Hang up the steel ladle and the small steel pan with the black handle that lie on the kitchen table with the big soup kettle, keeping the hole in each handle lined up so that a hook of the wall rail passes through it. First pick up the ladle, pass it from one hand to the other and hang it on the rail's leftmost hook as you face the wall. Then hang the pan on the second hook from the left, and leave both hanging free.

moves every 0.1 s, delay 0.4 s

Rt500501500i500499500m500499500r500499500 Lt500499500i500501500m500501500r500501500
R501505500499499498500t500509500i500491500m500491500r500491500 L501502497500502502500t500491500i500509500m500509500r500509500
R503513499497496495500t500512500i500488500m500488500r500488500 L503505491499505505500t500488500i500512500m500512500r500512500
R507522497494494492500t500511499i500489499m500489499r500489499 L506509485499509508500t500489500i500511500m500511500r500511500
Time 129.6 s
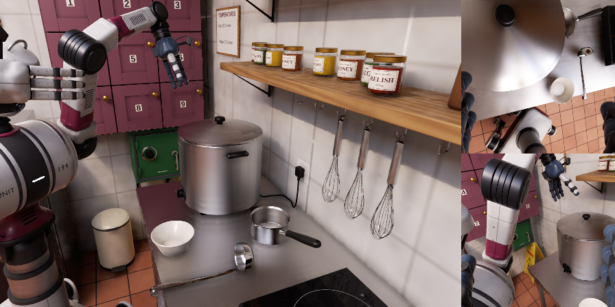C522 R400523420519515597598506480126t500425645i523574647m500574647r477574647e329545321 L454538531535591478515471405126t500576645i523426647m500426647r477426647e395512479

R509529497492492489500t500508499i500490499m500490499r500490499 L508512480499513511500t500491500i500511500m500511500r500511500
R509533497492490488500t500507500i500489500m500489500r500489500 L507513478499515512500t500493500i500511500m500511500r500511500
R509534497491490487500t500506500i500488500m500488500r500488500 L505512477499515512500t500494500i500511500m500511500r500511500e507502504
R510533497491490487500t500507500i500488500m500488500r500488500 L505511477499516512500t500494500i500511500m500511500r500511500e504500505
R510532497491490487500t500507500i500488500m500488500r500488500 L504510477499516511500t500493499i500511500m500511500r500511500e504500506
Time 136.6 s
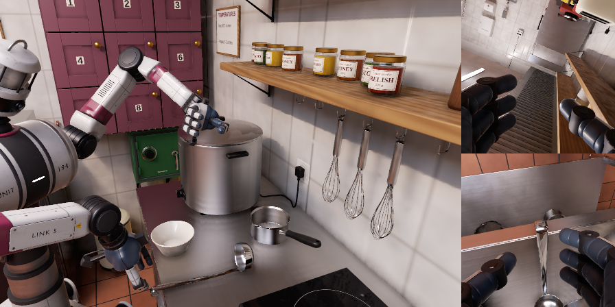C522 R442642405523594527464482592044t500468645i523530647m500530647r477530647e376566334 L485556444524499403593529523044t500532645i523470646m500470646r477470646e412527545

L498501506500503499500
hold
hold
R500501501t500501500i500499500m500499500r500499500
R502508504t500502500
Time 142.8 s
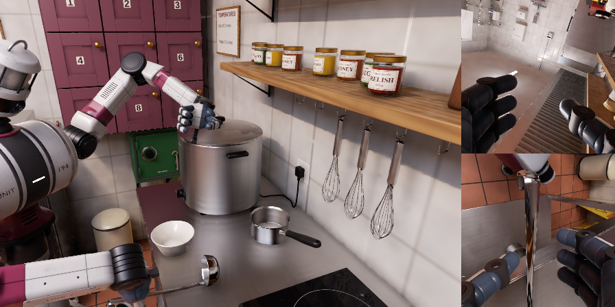C522 R441652402483580558468440574038t500472645i523527647m500527647r477527647e379586334 L476557456503494400598519502044t500532645i523470646m500470646r477470646e411532552

R509500500504499504500
hold
R501500500
hold
hold
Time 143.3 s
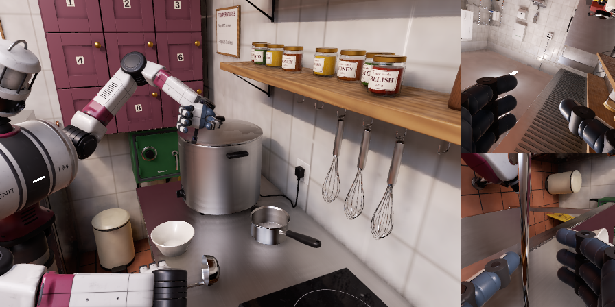C522 R450651403466565568476424560038t500472645i523527647m500527647r477527647e392596351 L476557456503494400598519502044t500532645i523470646m500470646r477470646e411532552

R498509502500501501500i500499500
R496518504500503501500t500504499i500498499m500498499r500498499
R494522507500503501500t500502500i500498500m500498500r500498500
R493521508500503500500t500504499i500498500r500498500
R494516508500502500500t500506499i500497500m500497500r500497500
R496509507t500499500i500500501m500499500r500499500
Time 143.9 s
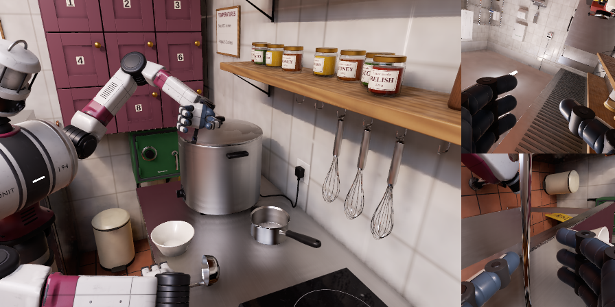C522 R450653404466564569477423560038t500472645i523527647m500527647r477527647e393597353 L476557456503493400598519501044t500532645i523470646m500470646r477470646e411532552

R498504504t500498501i500501500
Ri500501500m500501500r500501500
hold
Rt500504500i500495500m500496500r500496500
Rt500505500
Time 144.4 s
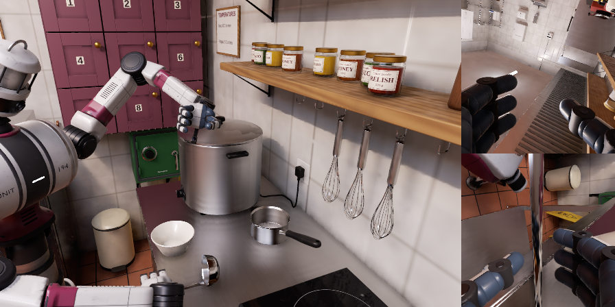C522 R448662408469564570480423561031t500476644i523524647m500524646r477524646e392602351 L476557456503494400598519501044t500532645i523470646m500470646r477470646e411532552

Rt500505500i500495500r500495500
Rt500505500i500495500m500496500r500495500
Rt500505500i500495500m500496500r500496500
Rt500505500i500495500m500496500r500495500
Rt500505500i500495500m500496500r500495500
Rt500505500i500495500m500496500r500495500
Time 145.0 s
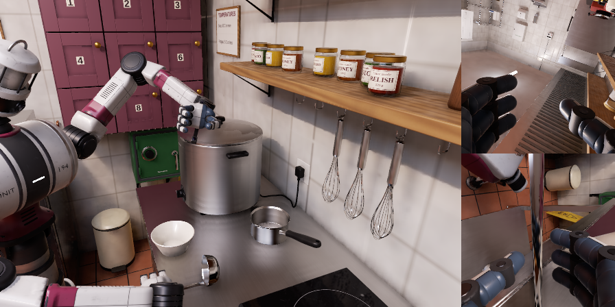C522 R448662408469564570480423561026t500478645i523520647m500521646r477521646e391602351 L476557456503494400598519501044t500532645i523470646m500470646r477470646e411532552

Rt500505500i500495500m500496500r500495500
Rt500505500i500495500m500496500r500495500
Rt500505500i500495500m500496500r500495500
Rt500501500i500499500m500496500r500495500
Rm500496500r500495500
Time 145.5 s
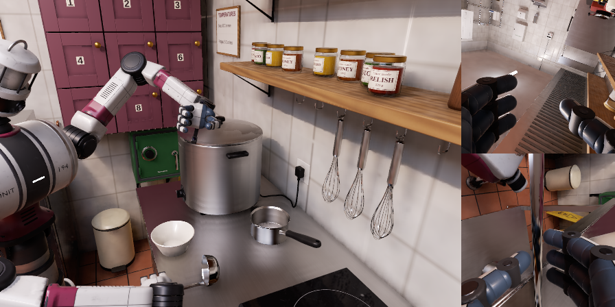C522 R448662408469564570480423561015t500483645i523514647m500516646r477515646e391602351 L476557456503494400598519501044t500532645i523470646m500470646r477470646e411532552

Rm500495500r500495500
Rt500500499m500495500r500500499
Rm500495500r500501499
Rt500507497i500496498m500499499r500496498
hold
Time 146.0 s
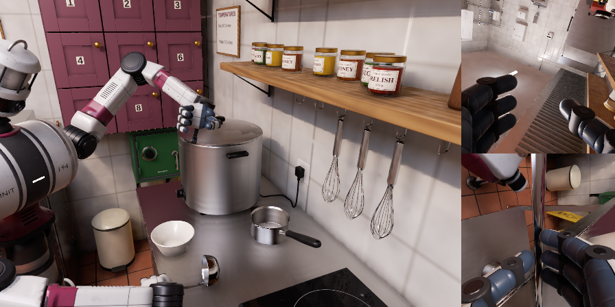C522 R448662408469564570480423561005t500487646i523511647m500510646r477508647e391602351 L476557456503494400598519501044t500532645i523470646m500470646r477470646e411532552

hold
hold
Rt500501500i500501501m500501500r500499500
Rt500493501i500508501m500507500r500508500
Rt500485501i500516501m500514500r500513500
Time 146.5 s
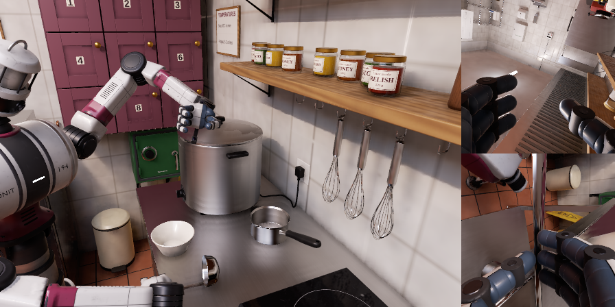C522 R448662408469564570480423561000t500490644i523508646m500507646r477506646e391602351 L476557456503494400598519501044t500532645i523470646m500470646r477470646e411532552

Rt500483502i500516501m500516501r500518501
Rt500487501r500514501
Ri500506500
Rt500496500m500503500
hold
hold
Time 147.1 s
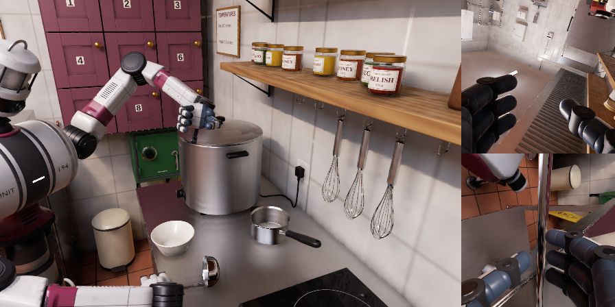C522 R448662408469564570480423561020t500481644i523519646m500518646r477516646e391602351 L476557456503494400598519501044t500532645i523470646m500470646r477470646e411532552

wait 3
R500500499503502501500
R500500499506504502500
R500501498510506503500
R500501497513507503500
R499501497515507503500
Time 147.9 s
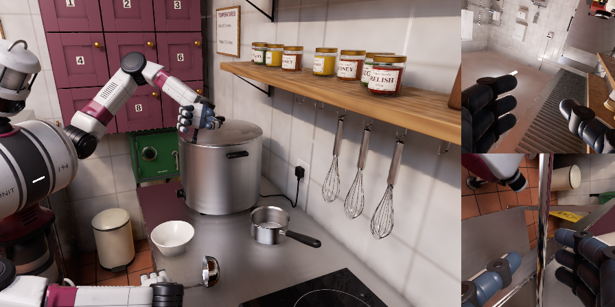C522 R448662408469564571480423560034t500473645i523525647m500525647r477525647e391602351 L476557456503494400598519501044t500532645i523470646m500470646r477470646e411532552

R499501497514507503500
R499501499512506503500
R499501499510505503500
hold
hold
